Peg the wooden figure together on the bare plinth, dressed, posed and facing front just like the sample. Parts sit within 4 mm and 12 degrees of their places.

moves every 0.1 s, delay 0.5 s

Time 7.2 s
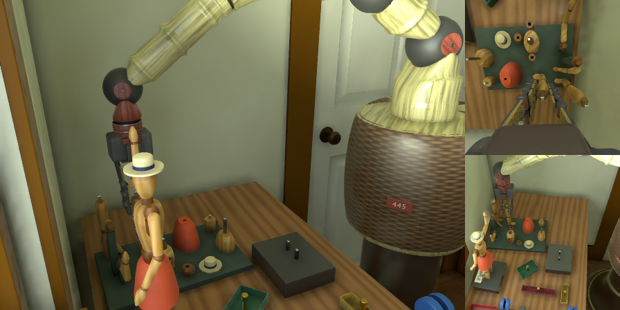C521 R443605452501600500411501455025e528477474

R551481492
R552484492500501499500
R553486492
R554488491
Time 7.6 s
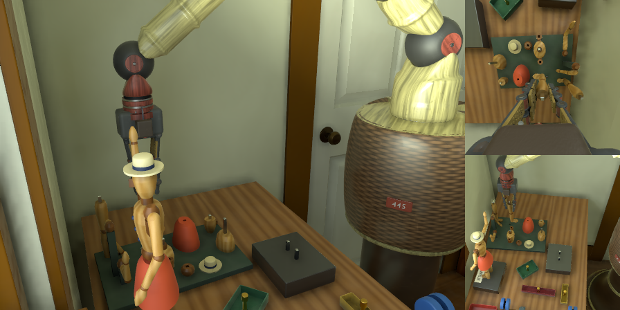C521 R452591450500600500411500455025e535464474

R554490491
R554491491500501499500
R554492491
R555494491
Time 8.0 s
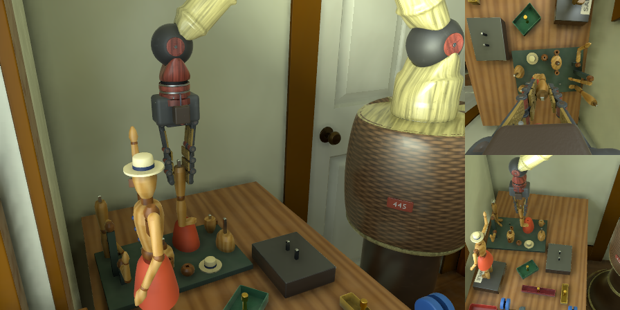C521 R473584446499600500410499457025e548448473

R554496490500501499500
R554498491
R554500491
R551503491
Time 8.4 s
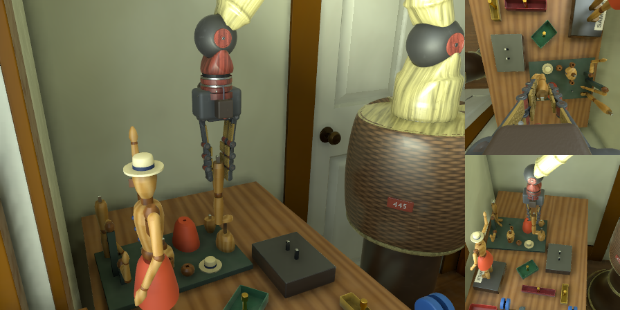C521 R494580441499600500409499458025e562438472

R545505492
R535507494499501499500
R524510496
R514509499
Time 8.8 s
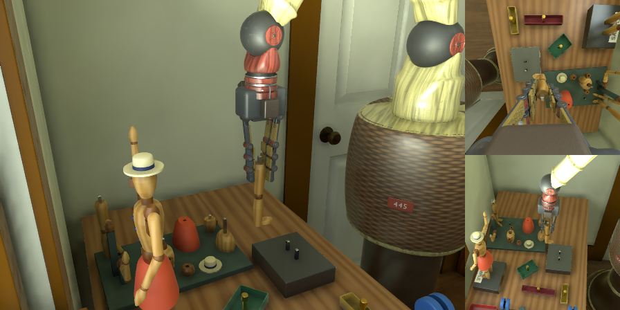C521 R516579437499600500409499459025e575431471

R506505500
hold
R500499501
hold
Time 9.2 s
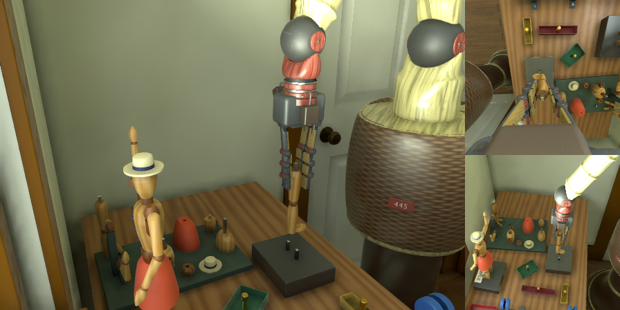C521 R533582433500600500409500459025e584428469

hold
hold
hold
R501498501
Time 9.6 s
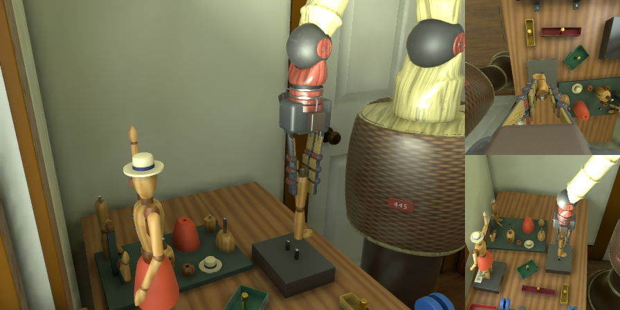C521 R536585433500600499409500459025e584429468

R502497501
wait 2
R501498501
hold
R500500501
R500507502500499500500
R500515502
